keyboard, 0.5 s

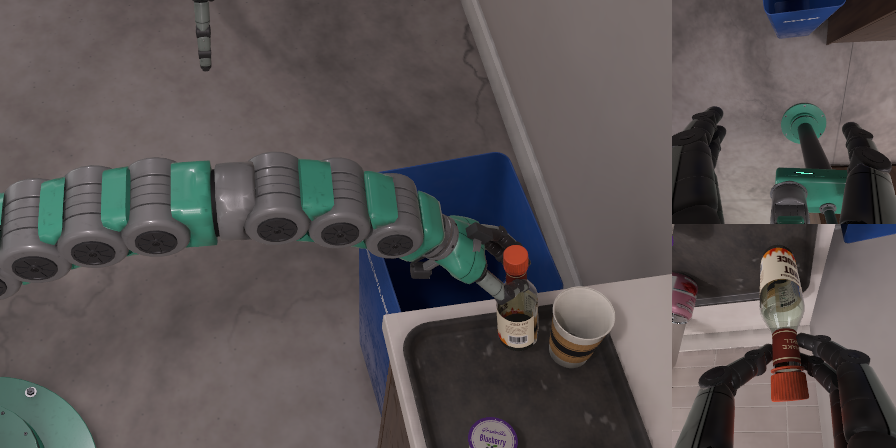R 285 1264 837, 76 64 8, -10 0 99, 17, tips 0 -17 144, 12 20 147, -12 15 146. L -167 1238 1273, 0 100 0, 9 0 -100, 126, tips 0 75 145, 12 -74 147, -12 -74 147. Camera 2362, 2 81 59, 100 -3 0

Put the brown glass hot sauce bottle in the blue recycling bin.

R> a56 r10 w5 x15
